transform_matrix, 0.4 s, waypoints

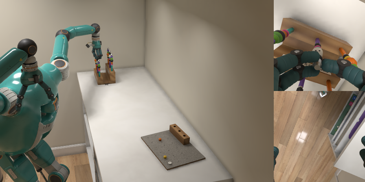R 279 -284 1166, -1 0 -100, 47 88 0, 126, tips 0 -75 146, 12 74 147, -12 74 147. L 64 794 967, 1 1 -100, -79 61 0, 1, tips 0 11 129, 12 -8 130, -12 -7 130. Base. Camera 1033 -1269 1772, -27 86 -43, 95 30 0
right matrix: -0.882 0.471 -0.008 0.279 0.471 0.882 0.001 -0.284 0.007 -0.003 -1.000 1.166; gripper: 0.126; thumb: 0.000 -0.075 0.146; index: 0.012 0.074 0.147; middle: -0.012 0.074 0.147
left matrix: -0.612 -0.791 0.005 0.064 -0.791 0.612 0.006 0.794 -0.008 -0.001 -1.000 0.967; gripper: 0.001; thumb: 0.000 0.011 0.129; index: 0.012 -0.008 0.130; middle: -0.012 -0.007 0.130
base: 0.000 0.000 0.000

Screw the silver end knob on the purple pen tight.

right matrix: -0.882 0.471 -0.007 0.278 0.471 0.882 0.001 -0.284 0.006 -0.003 -1.000 1.166
left matrix: -1.000 0.016 0.006 0.066 0.016 1.000 -0.002 0.794 -0.006 -0.002 -1.000 0.967; gripper: 0.000; thumb: 0.000 0.005 0.126; index: 0.012 -0.002 0.127; middle: -0.012 -0.002 0.128
